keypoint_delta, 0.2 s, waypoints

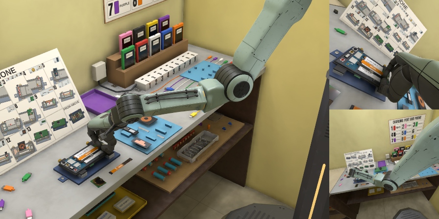R -199 843 1116, -1 99 12, -72 -9 69, 0, tips 23 44 128, 25 67 130, 8 54 76, -13 51 67. Camera 874, 1 52 85, 100 -1 0

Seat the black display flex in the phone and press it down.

R500501500504501497497500504t500498500i500504501m500499501r500499501
